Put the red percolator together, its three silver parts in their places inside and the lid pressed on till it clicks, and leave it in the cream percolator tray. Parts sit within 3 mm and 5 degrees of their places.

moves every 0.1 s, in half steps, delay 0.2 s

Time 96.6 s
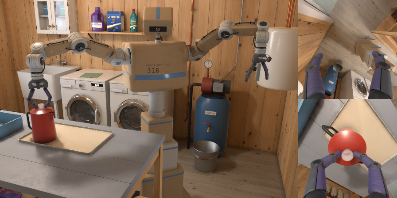C518 R360616582501600501594499534032t500475645i500523646e403539622 L659591633500600500406500466126t500575646i500426647e618524671

R503422505
R503426505
R502438503
R502458503
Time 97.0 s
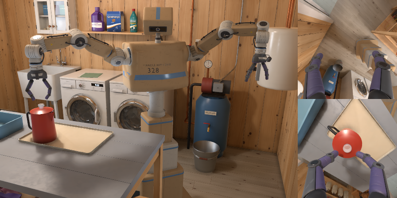C518 R360603582500600501594499534047t500468646i500531647e403534626 L659591633500600500406500466126t500575646i500426647e618524671

R502478503
R502488503
hold
hold
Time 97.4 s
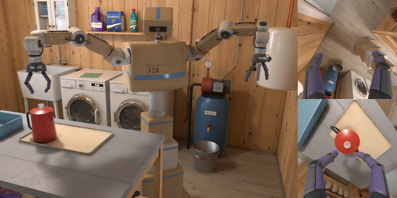C518 R360596582501600501594499534047t500468646i500532647e402532629 L659591633500600500406500466126t500575646i500426647e618524671

hold
hold
hold
hold
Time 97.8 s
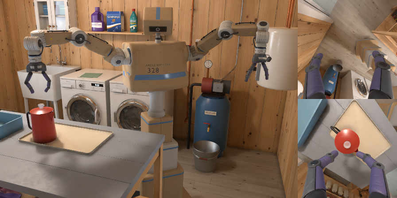C518 R360595582501600501594499534047t500468646i500532647e402532629 L659591633500600500406500466126t500575646i500426647e618524670

hold
hold
hold
hold
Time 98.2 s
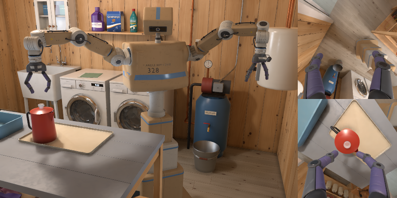C518 R360595582501600501594499534047t500468646i500532647e402532629 L659591633500600500406500466126t500575646i500426647e618524671

done
